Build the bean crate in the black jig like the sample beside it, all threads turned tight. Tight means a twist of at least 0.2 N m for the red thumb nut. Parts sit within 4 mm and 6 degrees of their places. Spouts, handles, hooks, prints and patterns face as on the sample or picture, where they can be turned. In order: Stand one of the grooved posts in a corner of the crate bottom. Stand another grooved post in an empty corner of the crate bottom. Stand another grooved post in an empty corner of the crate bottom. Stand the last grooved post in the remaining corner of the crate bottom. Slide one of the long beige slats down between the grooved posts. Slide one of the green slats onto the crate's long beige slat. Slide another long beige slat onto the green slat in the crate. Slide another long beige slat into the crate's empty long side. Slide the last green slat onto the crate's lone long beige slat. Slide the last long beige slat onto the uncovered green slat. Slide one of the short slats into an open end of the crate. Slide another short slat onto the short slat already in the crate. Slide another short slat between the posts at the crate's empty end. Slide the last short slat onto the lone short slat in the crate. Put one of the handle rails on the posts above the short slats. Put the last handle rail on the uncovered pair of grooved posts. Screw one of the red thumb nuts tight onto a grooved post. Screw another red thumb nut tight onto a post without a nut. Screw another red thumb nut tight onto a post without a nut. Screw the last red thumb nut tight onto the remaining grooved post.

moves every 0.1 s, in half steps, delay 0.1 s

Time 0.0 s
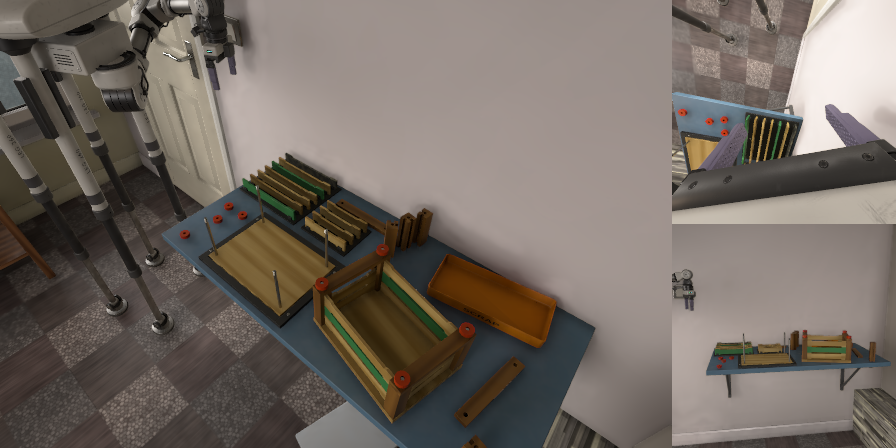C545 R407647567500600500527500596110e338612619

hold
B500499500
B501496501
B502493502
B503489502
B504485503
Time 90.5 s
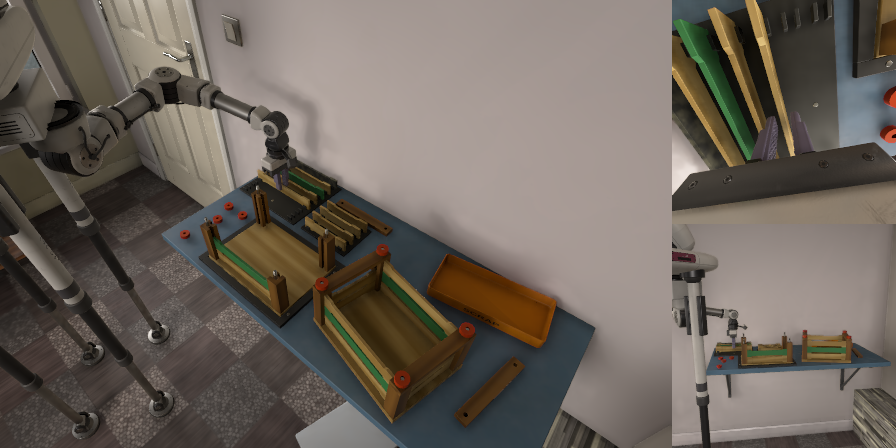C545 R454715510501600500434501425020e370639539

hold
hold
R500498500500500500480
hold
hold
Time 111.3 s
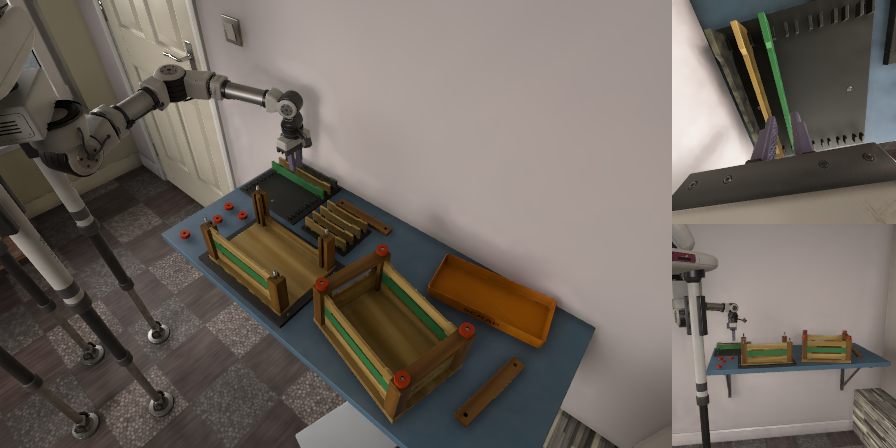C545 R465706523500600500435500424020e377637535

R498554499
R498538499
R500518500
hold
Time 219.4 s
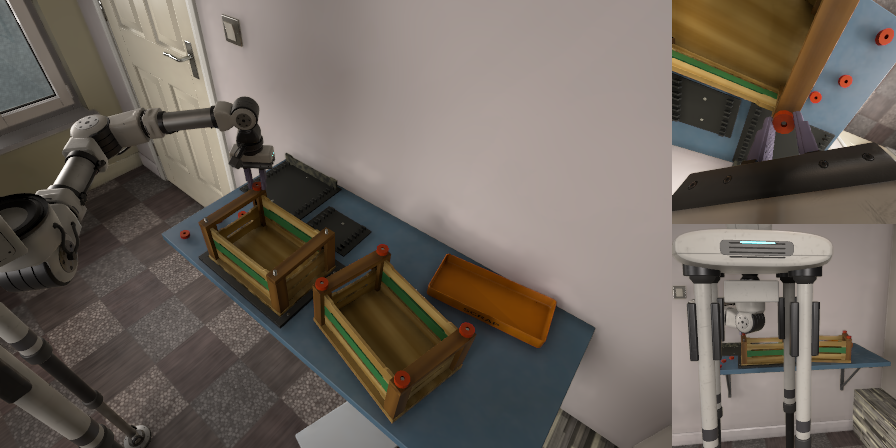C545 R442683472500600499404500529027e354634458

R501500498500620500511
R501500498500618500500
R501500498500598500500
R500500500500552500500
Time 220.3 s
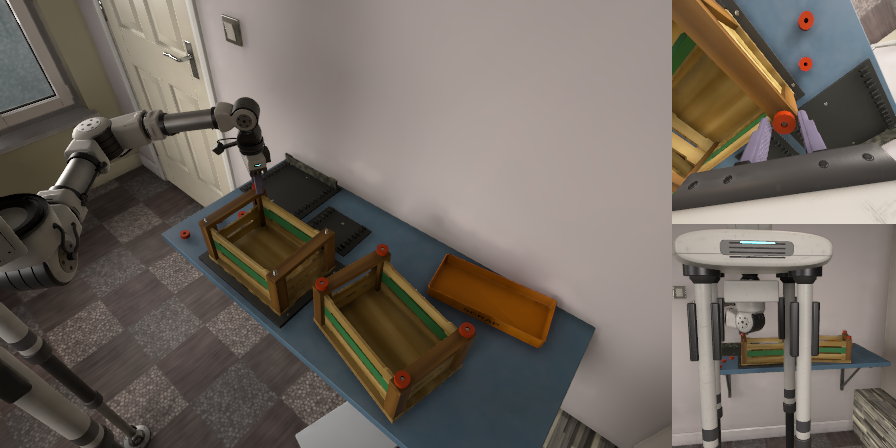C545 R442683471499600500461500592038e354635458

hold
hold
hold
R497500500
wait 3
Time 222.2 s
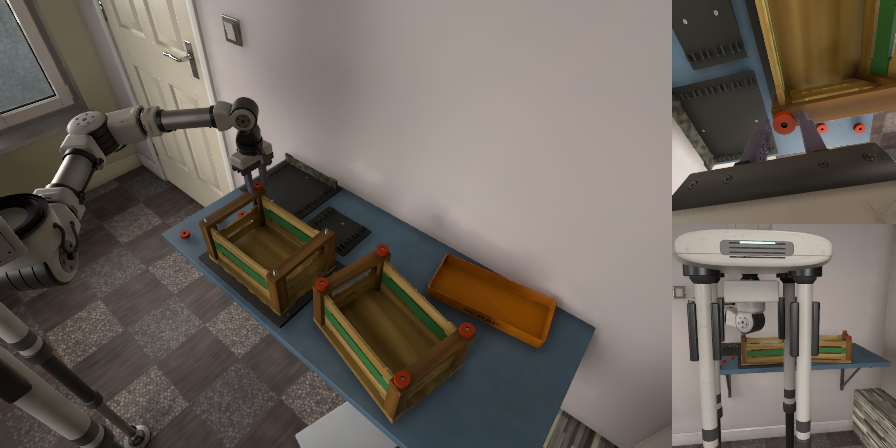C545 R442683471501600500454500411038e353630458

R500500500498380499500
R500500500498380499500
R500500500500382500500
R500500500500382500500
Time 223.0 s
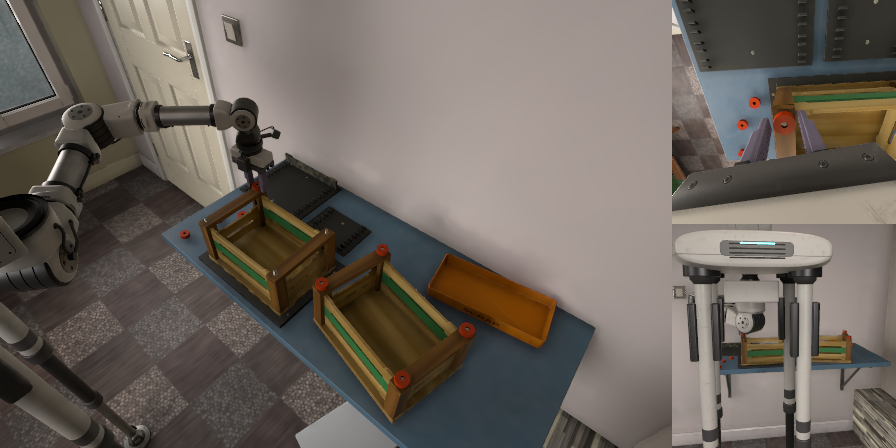C545 R442683472500600501595500468038e353624457

R500500500500382500500
R500500500500380500500
R500498500500380500500
R500500500500382500462
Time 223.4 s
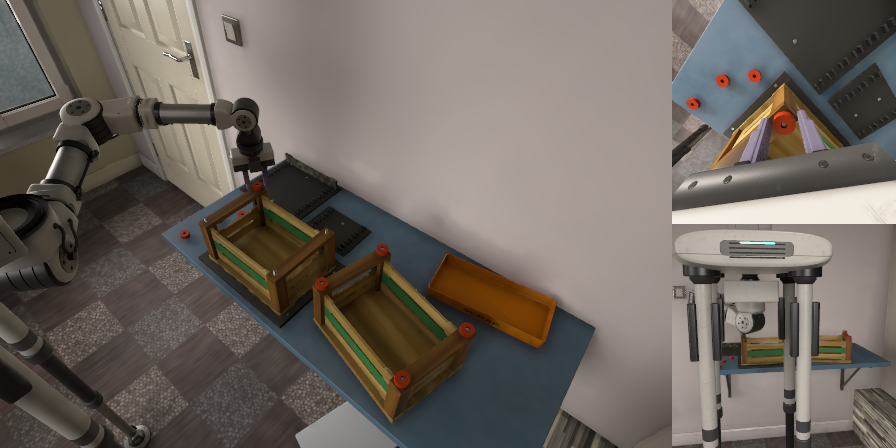C545 R442683472499600501586500551038e354621456

R500500500500382500500
R500500500498388499500
R500498500498428499500
R498500499500480500500
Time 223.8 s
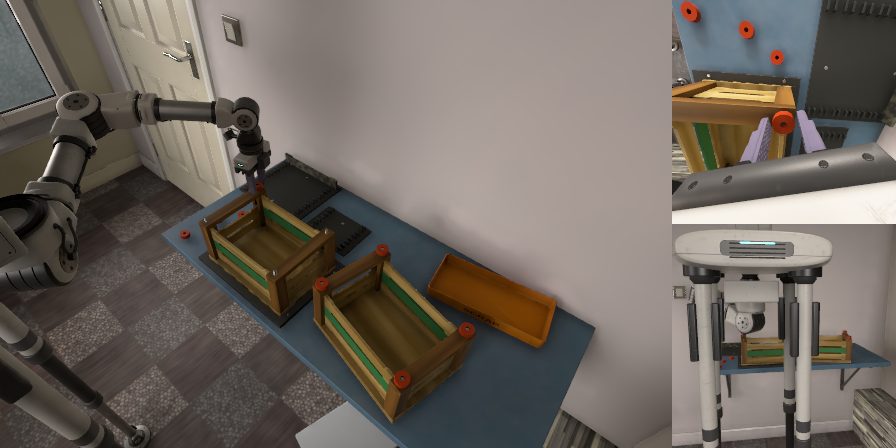C545 R442683471499600500530500595028e354616455

R500500500500544500500
R500500500500592500500
R500500500500614500500
R500500500500618500500e496530507
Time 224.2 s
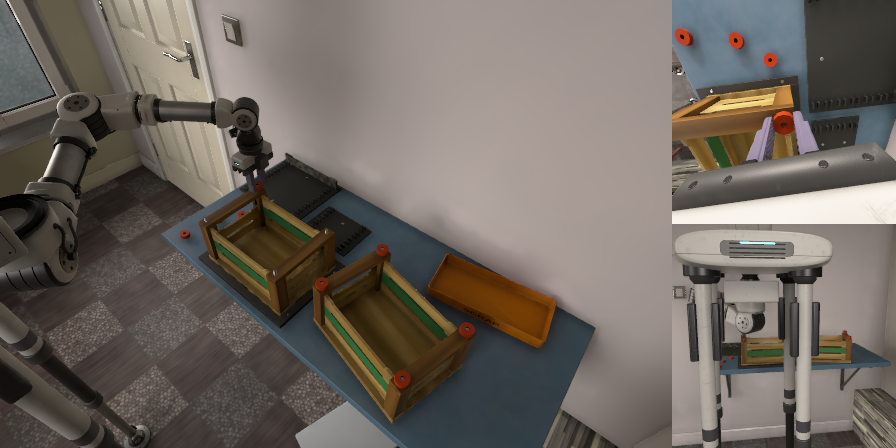C545 R442683471499600500574500567027e354619455

R500500500500620500500
R500500500501620498500
R500500500501620498500
R500500500501618498500
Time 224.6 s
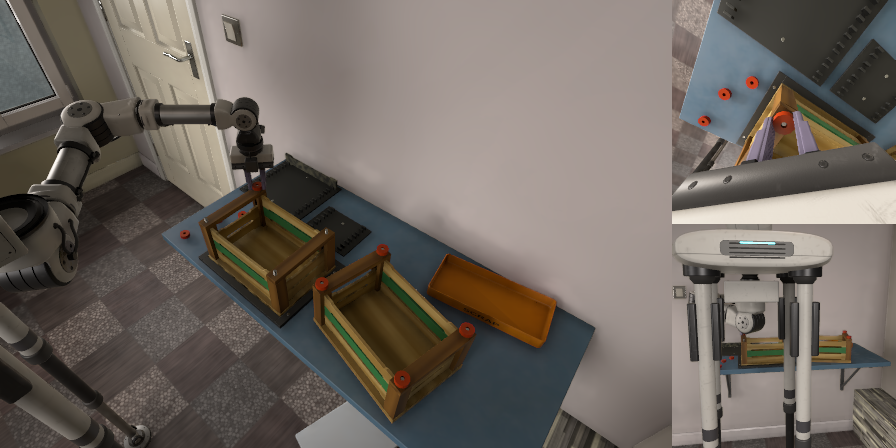C545 R442683472500600500599500487027e353624457

R500500500501618498500
R500500500501620498500
R500500500501620498500
R500500500500620500500
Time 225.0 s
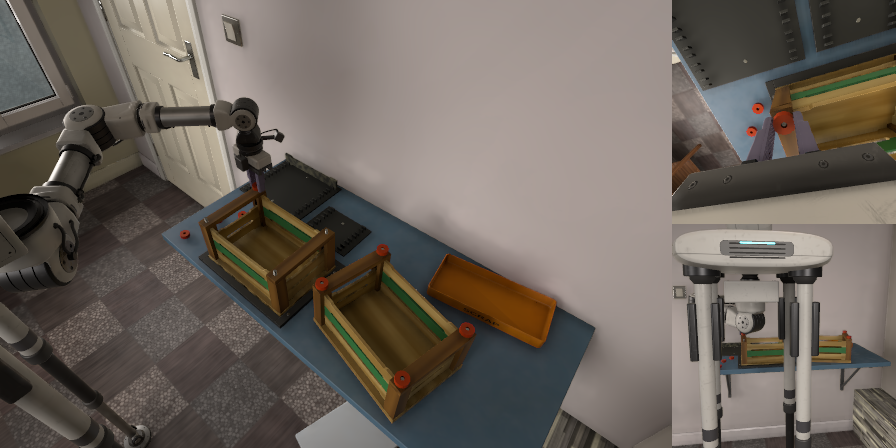C545 R442683471500600501555500417027e353627457

R500500500500618500500
R500500500500618500500
R500500500500620500500
R500500500500620500500
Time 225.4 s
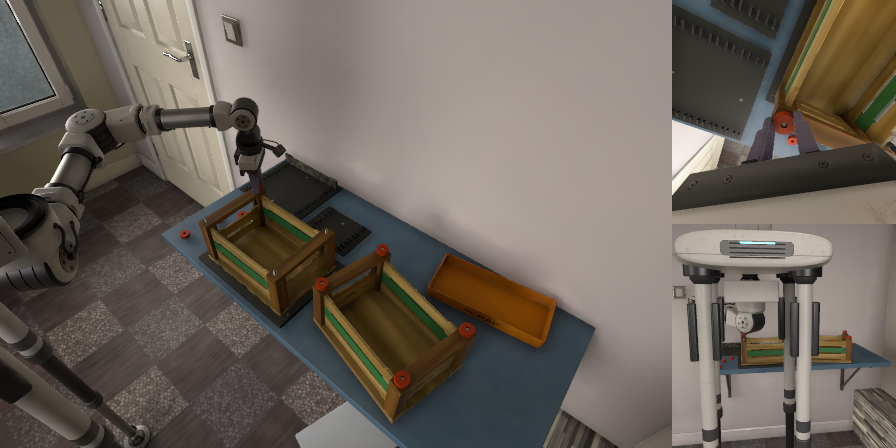C545 R442683471501600500473500404027e353630458

R500500500500620500500
R500502500500618500500
R500502500500618500500
R500502500500620500500
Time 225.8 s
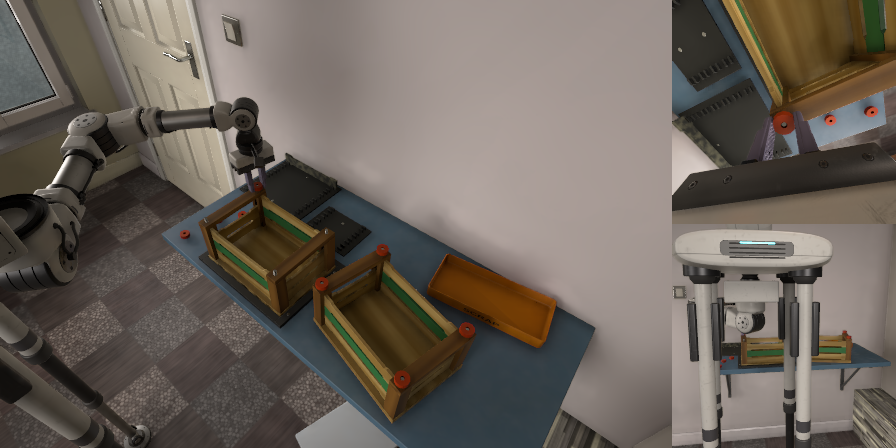C545 R442683471500600499409500458027e353632458

R500502500500620500500e506518502
R500502500500620500500
R500502500500618500500
R500502500500618500511
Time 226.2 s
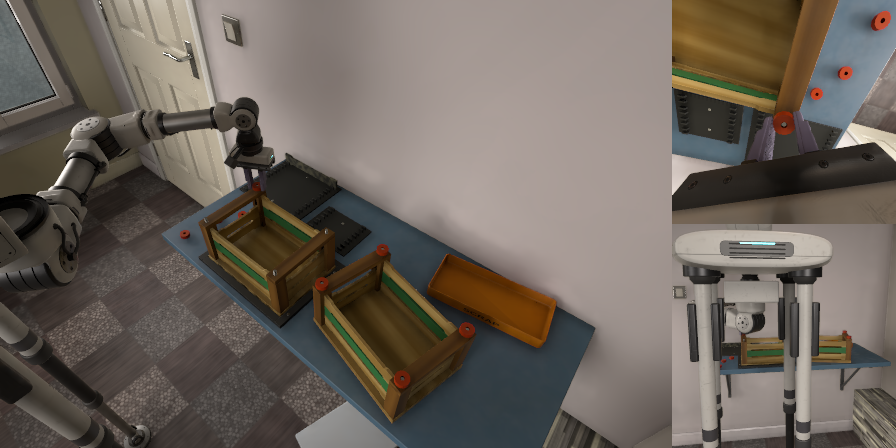C545 R442683471500600499409500541027e354635458

R500502500500620500500
R500502500500612500500
R500502500500572500500
R500502500500530500500
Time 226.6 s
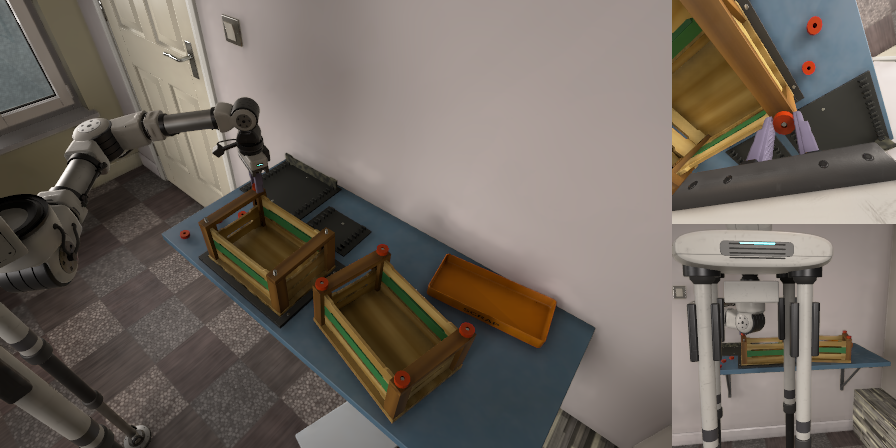C545 R442684471499600499459500591037e354636458

R500500500
hold
hold
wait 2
R500500500500492500500
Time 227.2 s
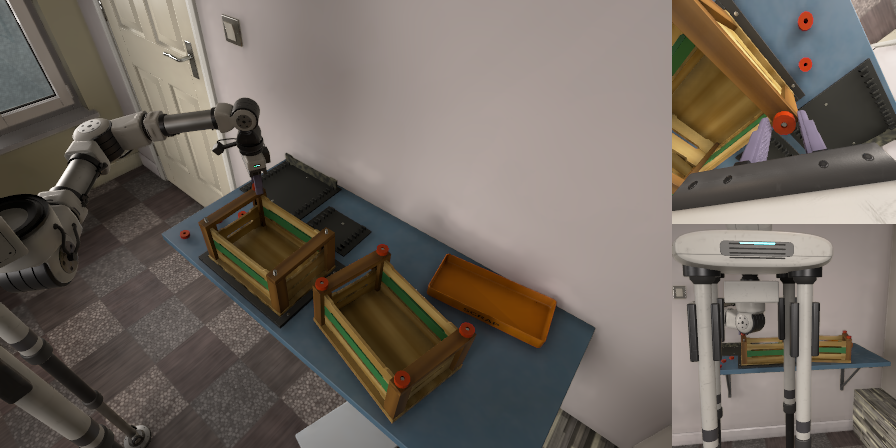C545 R442684471499600500462500592038e354636458

R500498500500452500500
R500498500500410500500
R500498500500386500500
R500500500500382500500
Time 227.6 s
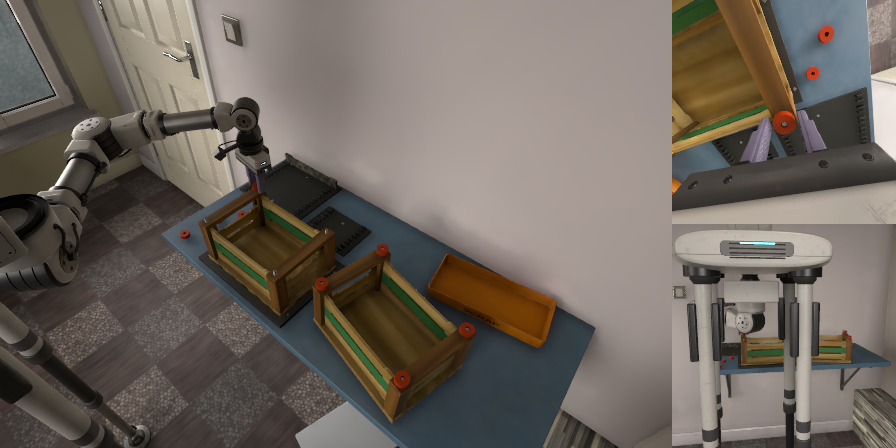C545 R442683471499600499420500560038e354634458

R502500501500380500500e500498500
R502500501500380500500
R500500500498380499500
R500500500500382500500
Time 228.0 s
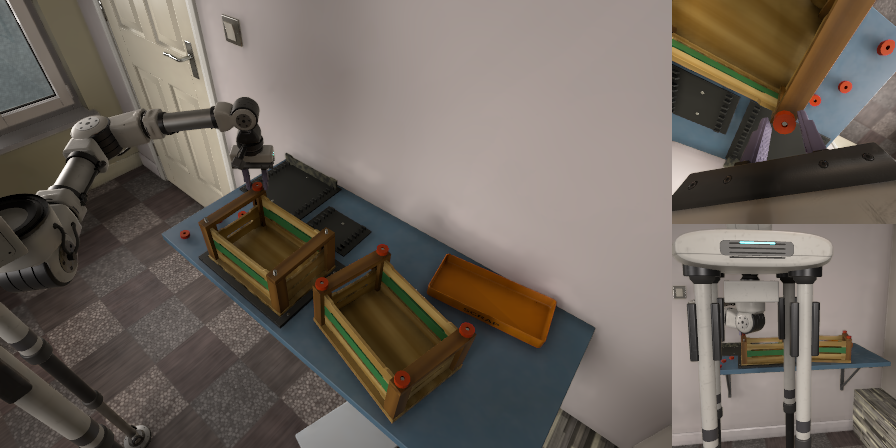C545 R442683471500600499403500478038e353633458

R500500500500382500500
R501500498500380500500
R500500500500380500500
R500500500500382500500
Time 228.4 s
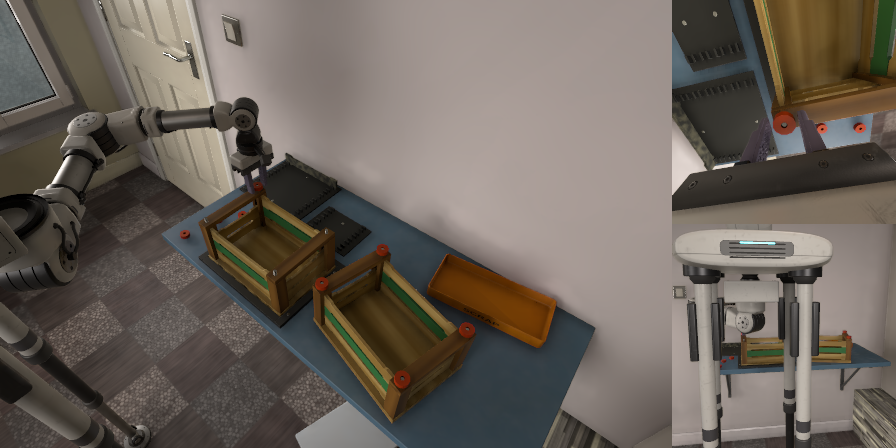C545 R442683471500600500454500411038e353631458

R500500500500382500500
R500500500500380500500e498494499
R499500502500380500500
R500500500500380500500
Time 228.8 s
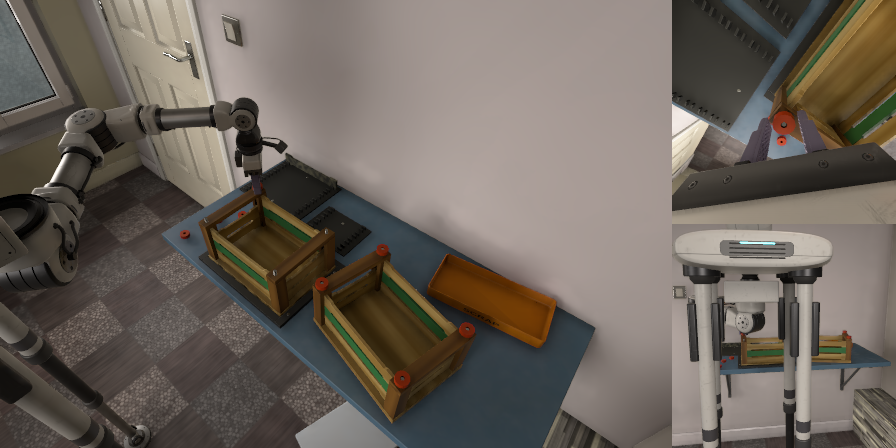C545 R442683471500600500537500407038e353629457

R500500500500382500500
R500500500501382498500
R500500500500380500500
R500500500500380500500
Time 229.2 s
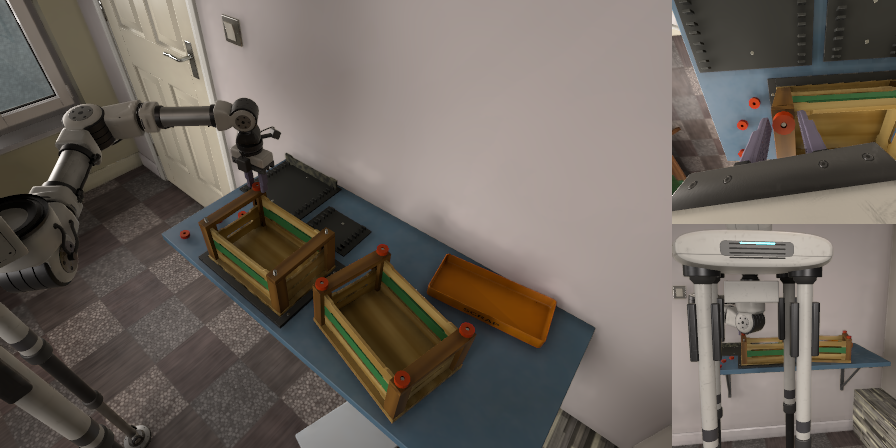C545 R442683471500600501595500468038e353625457

R500500500500382500500
R500498500500382500500
R500498500500380500500e503486497
R500500500500380500462
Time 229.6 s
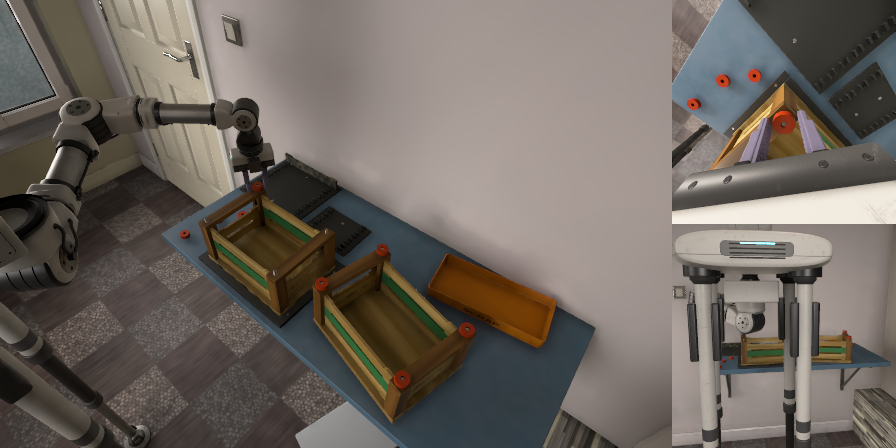C545 R442683471499600501586500551038e354621456

R500502500500380500500
R500500500500388500500
R500498500500430500500
R500500500500480500500
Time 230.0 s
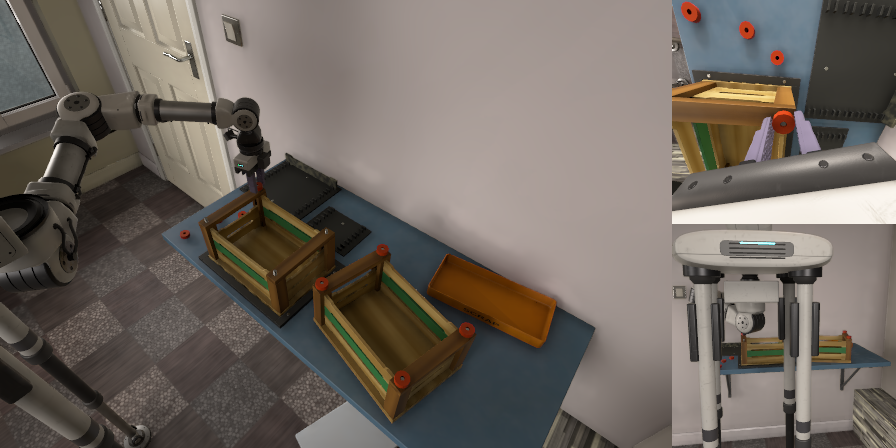C545 R442683471499600500531500595027e354617455

R500500500500542500500
R500500500500592500500
R500500500500618500500
R500500500500460500500
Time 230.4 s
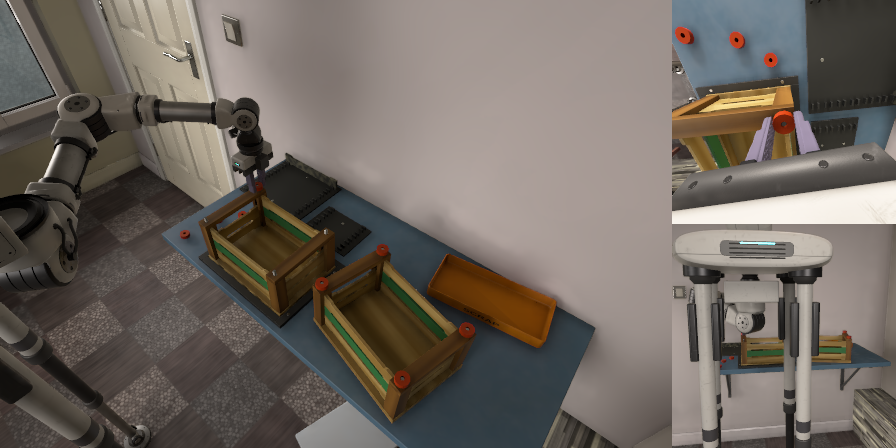C545 R442683471499600501573500568030e354620456

hold
hold
hold
hold
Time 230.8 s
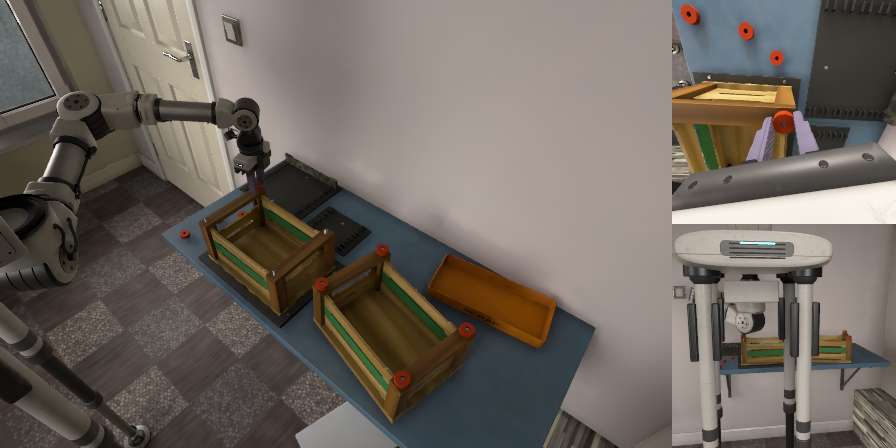C545 R442683471499600500542500591027e354617455

R500500500500500500514
hold
hold
hold
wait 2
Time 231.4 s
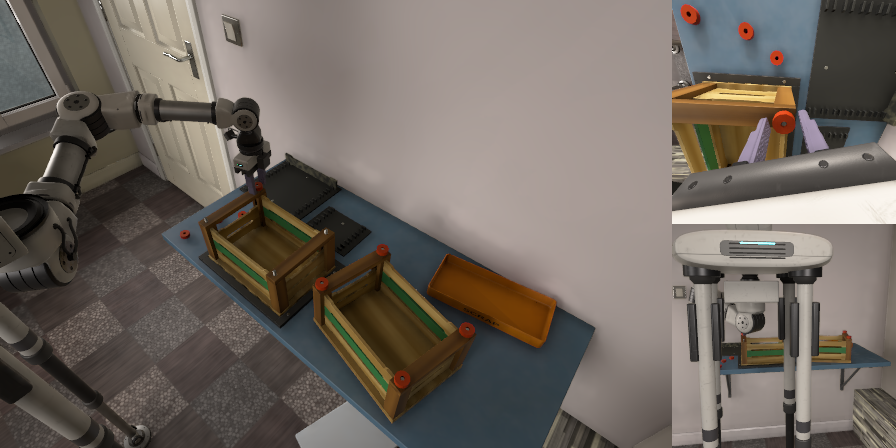C545 R442683471499600500542500591041e354617455

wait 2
R500484500500500500505
R499468502
R486458507
R473460514500502500500
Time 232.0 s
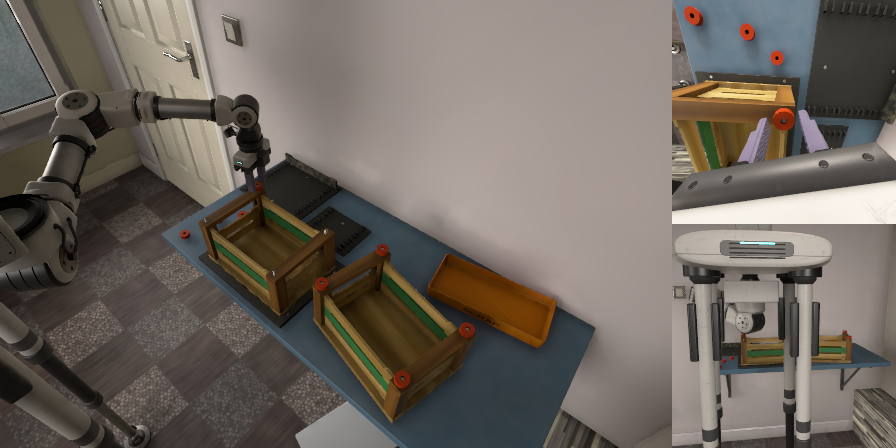C545 R441679472499600500542500591041e353615454

R448476525500510500500
R434494534500516500500
R438506532500516500500
R453514523500516500500
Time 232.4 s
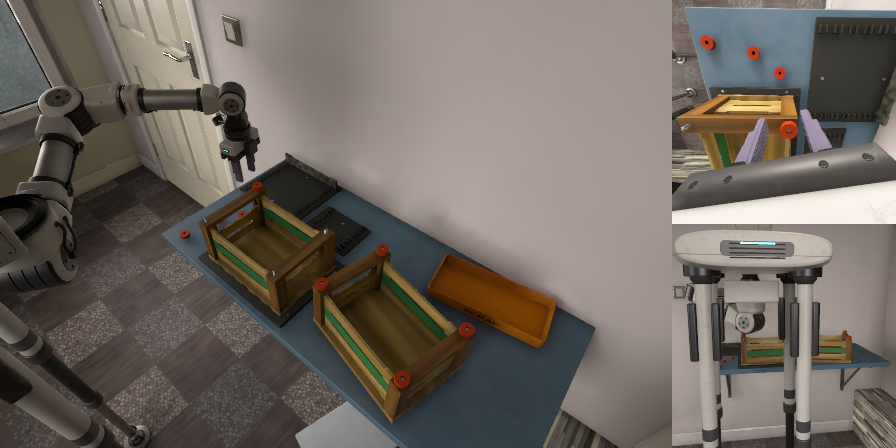C545 R430675477499600501548500588046e343614452

R469540516500518500500
R480568512498520499500e482544509
R488590508500520500500e488554511
R492602504500520500500
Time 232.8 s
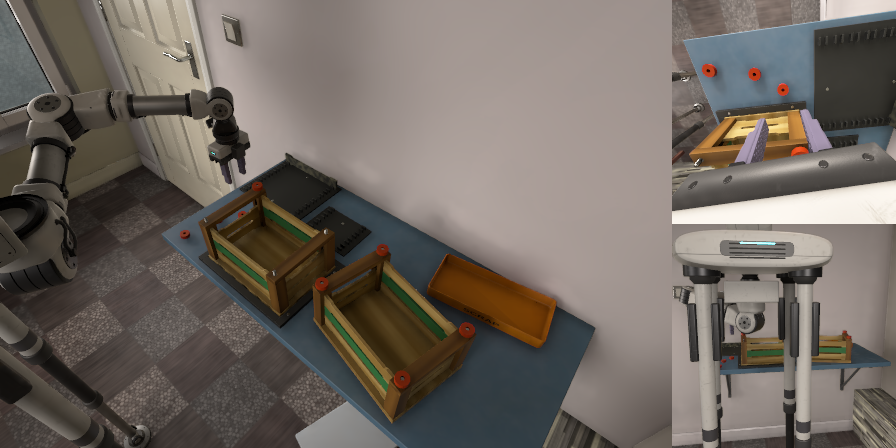C545 R424685480500600500560500580046e339622454

R494602501
R497596500500504500500
R499574502
R500550500
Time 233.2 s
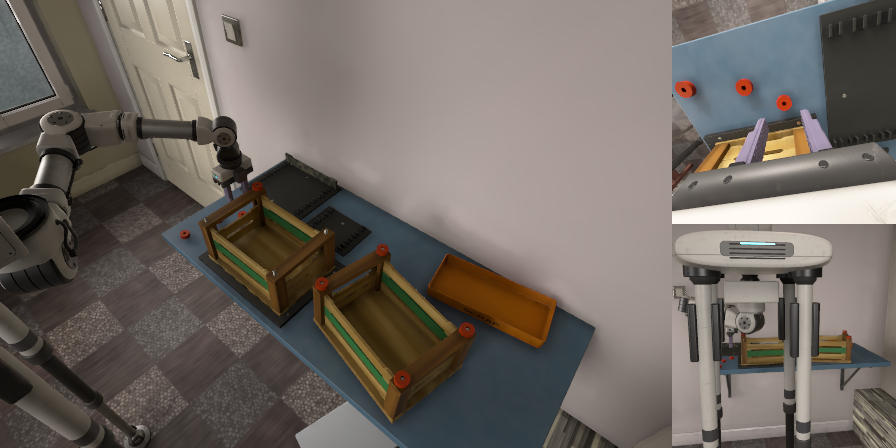C545 R423706480499600500566500576046e339631455

R500524500
hold
hold
hold
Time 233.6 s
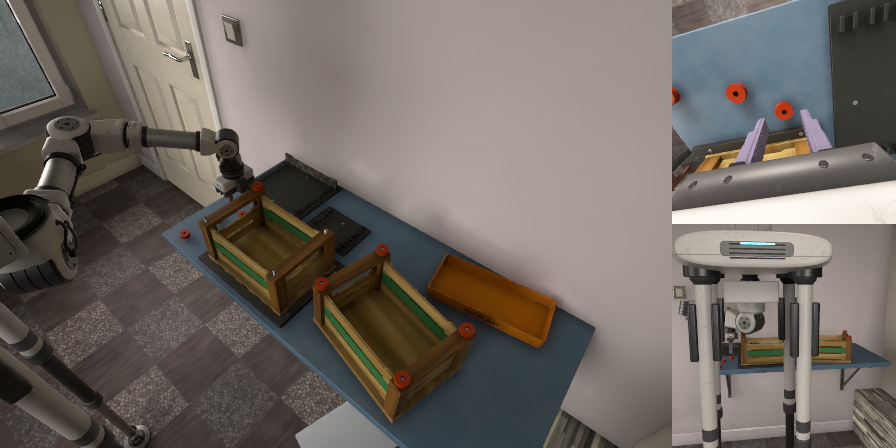C545 R423711481499600500565500576046e339633456

R501510498
R503524497
R501540498
R500546500
R500538500
